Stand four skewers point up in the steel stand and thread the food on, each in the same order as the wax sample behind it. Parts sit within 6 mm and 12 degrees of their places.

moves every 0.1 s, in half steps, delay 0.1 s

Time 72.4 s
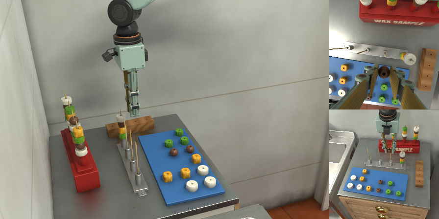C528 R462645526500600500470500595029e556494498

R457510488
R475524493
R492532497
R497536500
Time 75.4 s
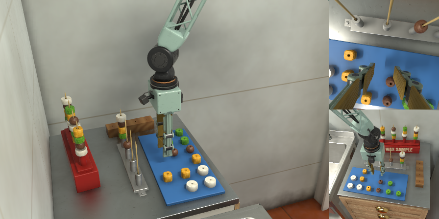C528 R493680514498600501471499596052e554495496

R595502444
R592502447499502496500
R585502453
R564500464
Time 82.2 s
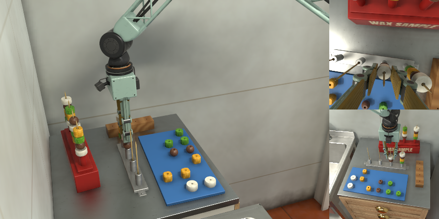C528 R456671523501600500470501595036e543511499

R500510500
hold
hold
hold
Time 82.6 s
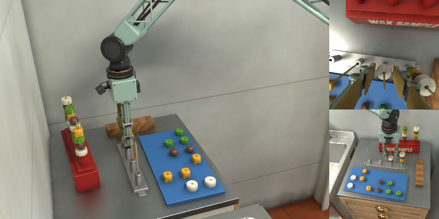C528 R456673523500600500469500595047e542512499

hold
R512500505
R528500507
R552498510
R569500505499502501505
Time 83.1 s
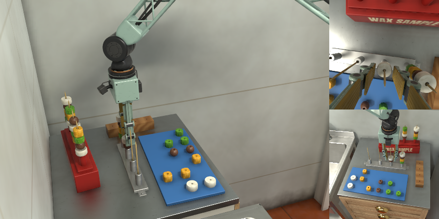C528 R458674524500600500469500595047e543510500

R570504480
R565508447
R555514421
R556516412502502496500
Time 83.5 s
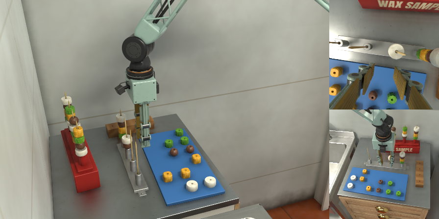C528 R472674520498600500470500596052e549502498

R554516411
R554516408499502496500
R551516413497502497500
R546514423
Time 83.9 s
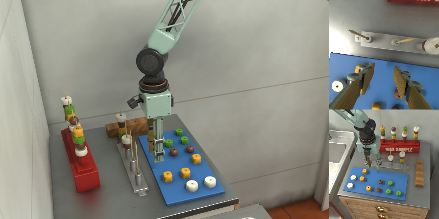C528 R484678502499600501472499596052e551497487

R535510444
R522506464
R509504483
hold
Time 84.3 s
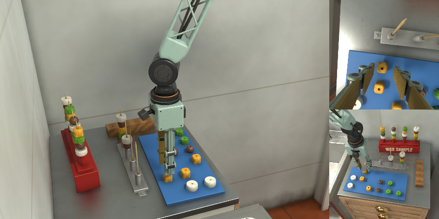C528 R492680489499600501472499596052e552494480

hold
R499500501
R500502500499502499500
R500510500
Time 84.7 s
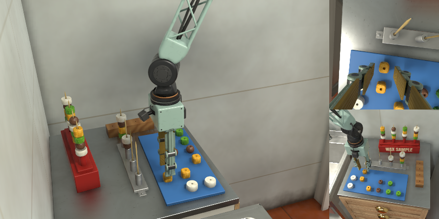C528 R492680489500600500472500596052e552494480

R500522500
R499534499
R497542500
R499538501
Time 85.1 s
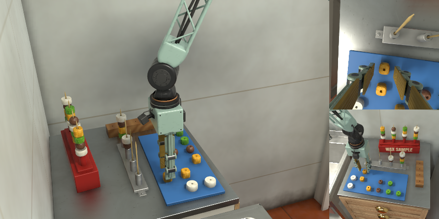C528 R492685488500600500473500596052e549497481

R501528501
R501514499
hold
hold
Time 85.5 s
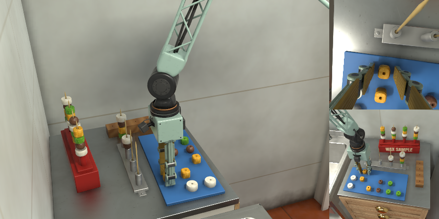C528 R492691488500600500473500596052e546502481

R499500501500500500472
hold
R500500500
hold
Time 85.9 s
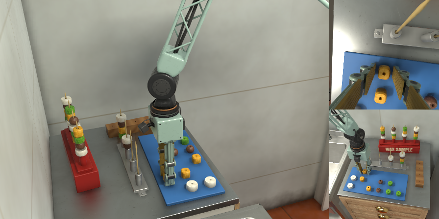C528 R492691489500600500473500596039e546502481

hold
hold
R500500500500500500494
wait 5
R500486500
R499468501
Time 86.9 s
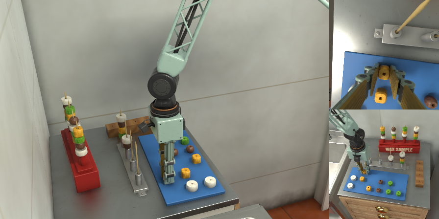C528 R492691488500600500473500596028e546502481

R495438510
R486420523
R474420545499498499500
R460434566
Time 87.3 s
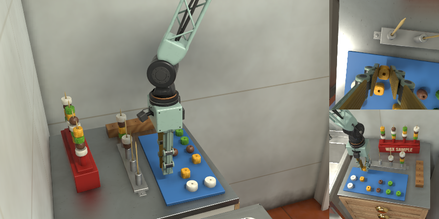C528 R490679491499600500473500596028e552494481

R449444581
R447448585501498499500
R449450587
R449452587
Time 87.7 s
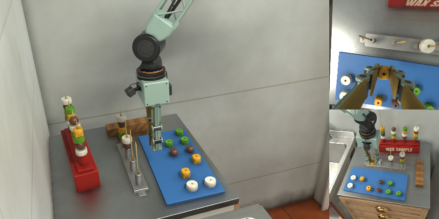C528 R481666505501600499472502596028e556492489

R449454584501498501500
R454458577
R466470558
R480482537
